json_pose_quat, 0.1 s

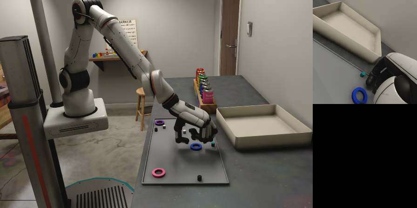R 486 -474 24, 4 -1 -100, 92 -39 4, 28, tips 23 32 155, 23 101 157, 9 61 106, -14 57 94, -31 55 84. Base. Camera 142 -1244 517, 23 90 -36, 96 -27 -6
{"arm": {"position": [0.486, -0.474, 0.024], "rotation": [0.016, 0.833, 0.553, 0.013], "gripper": 0.028, "thumb": [0.023, 0.032, 0.155], "index": [0.023, 0.101, 0.157], "middle": [0.009, 0.061, 0.106], "ring": [-0.014, 0.057, 0.094], "little": [-0.031, 0.055, 0.084]}, "base": [0.000, 0.000, 0.000]}

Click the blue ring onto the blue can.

{"arm": {"position": [0.487, -0.473, 0.017], "thumb": [0.023, 0.031, 0.155], "index": [0.023, 0.101, 0.156], "little": [-0.030, 0.055, 0.084]}}
